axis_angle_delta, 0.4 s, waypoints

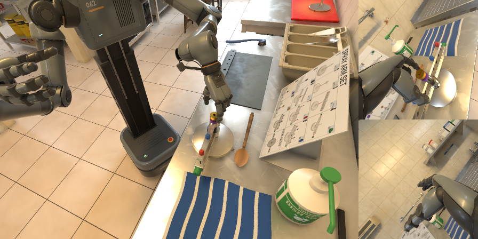R 547 -280 1349, 30 95 11, 93 -32 18, 96, tips 17 -13 122, 29 106 123, 6 107 125, -18 107 121. L 628 92 1019, -6 0 -100, -99 14 6, 50, tips 17 -1 123, 28 -92 125, 6 -43 75, -13 -40 66. Base. Camera 955 -247 1529, -56 33 -76, 59 80 -9

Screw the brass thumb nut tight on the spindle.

right position: 0.0 0.0 0.0; thumb: 0.0 0.0 0.0
left position: -1.4 -1.1 0.1; gripper: 5.0; thumb: 0.0 0.0 0.0; index: 0.0 0.0 0.0; middle: 0.0 0.0 0.0; ring: 0.0 0.0 0.0
base: 0.0 0.0 0.0
